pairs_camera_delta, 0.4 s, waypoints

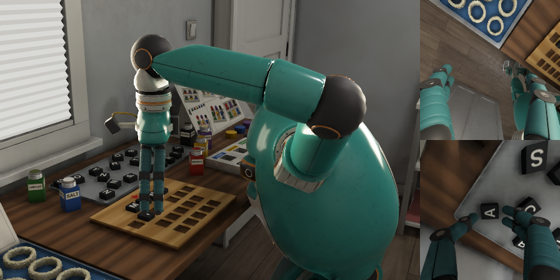R -220 -10 1747, -2 95 33, 24 32 -92, 41, tips 0 -30 145, 12 29 146, -12 29 146. L -98 84 821, -2 95 33, -2 -33 95, 126, tips 0 75 145, 12 -74 147, -12 -74 147. Base. Camera 606, 2 -95 -32

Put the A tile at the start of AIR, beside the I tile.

R: position x=+1 y=+18 z=+7 rotation rx=+0.0 ry=+0.5 rz=+0.1 grip=-10 thumb thumb_x=+0 thumb_y=+6 thumb_z=+0 index index_x=+0 index_y=-7 index_z=+0 middle middle_x=+0 middle_y=-7 middle_z=+0 | L: position x=+0 y=+0 z=+0 | base forward=+0 left=+0 turn_left=+0.0
